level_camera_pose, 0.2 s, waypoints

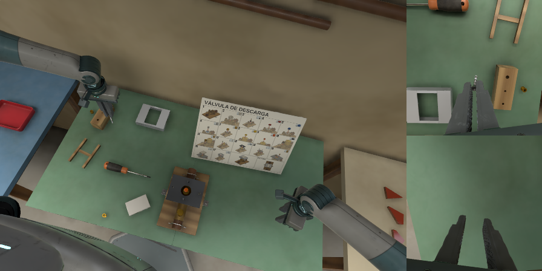R 377 889 133, 0 100 0, 48 0 88, 31. L -299 875 519, 0 100 1, -100 0 8, 8. Base. Camera 1037, 9 89 45, 100 -10 0
R594722283500600500548500588031 L425719380500600501400500508008 B500500500

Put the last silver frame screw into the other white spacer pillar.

R594722283501600500548500588031 L438715367500600500400500494000
